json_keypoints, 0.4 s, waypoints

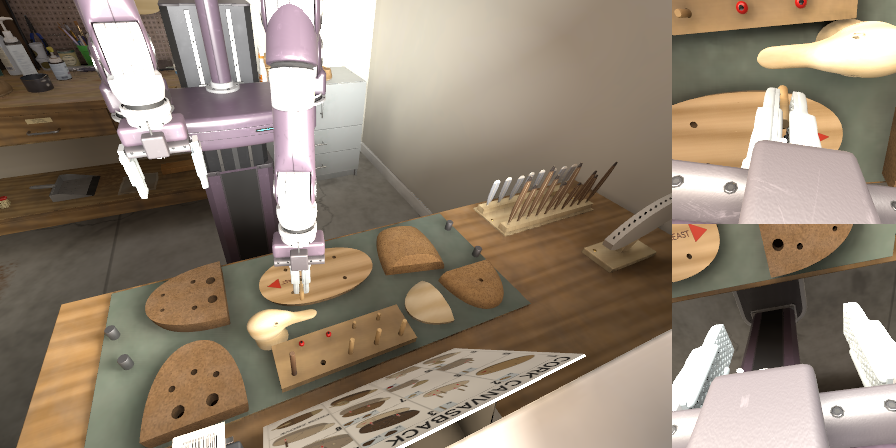R 322 -138 312, 0 0 -100, 0 -100 0, 94. L 486 53 126, 13 -3 -99, -26 -96 0, 9. Base. Camera 879 -44 644, -69 30 -65, 36 93 4
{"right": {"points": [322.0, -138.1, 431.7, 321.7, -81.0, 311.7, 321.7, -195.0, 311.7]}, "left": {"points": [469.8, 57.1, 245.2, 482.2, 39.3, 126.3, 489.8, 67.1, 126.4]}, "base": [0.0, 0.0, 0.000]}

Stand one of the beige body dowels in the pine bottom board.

{"right": {"points": [322.2, -138.1, 431.7, 321.9, -81.1, 311.7, 322.0, -195.1, 311.7]}, "left": {"points": [410.5, 55.6, 215.4, 423.7, 41.7, 96.5, 429.0, 61.0, 96.5]}, "base": [0.1, -0.2, 0.000]}
